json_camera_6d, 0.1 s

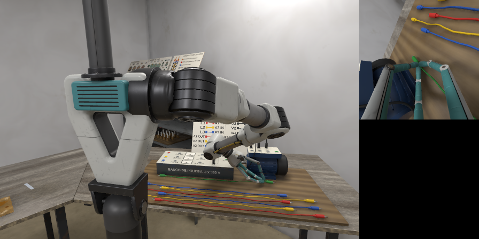R 408 300 1053, 77 63 -4, -59 75 30, 1, tips 0 -8 200, 6 1 201, -6 1 201. Base. Camera 1461, -3 -98 -21
{"arm": {"position": [0.408, 0.300, 1.053], "rotation": [-0.217, 0.212, -0.953, -0.594, 0.746, 0.301], "gripper": 0.001, "thumb": [0.000, -0.008, 0.200], "index": [0.006, 0.001, 0.201], "middle": [-0.006, 0.001, 0.201]}, "base": [0.000, 0.000, 0.000]}

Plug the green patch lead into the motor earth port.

{"arm": {"position": [0.407, 0.257, 1.044], "rotation": [-0.218, 0.212, -0.953, -0.593, 0.747, 0.302], "gripper": 0.019, "thumb": [0.000, 0.011, 0.192], "index": [-0.021, -0.012, 0.187], "middle": [0.020, -0.012, 0.187]}, "base": [0.000, 0.000, 0.000]}
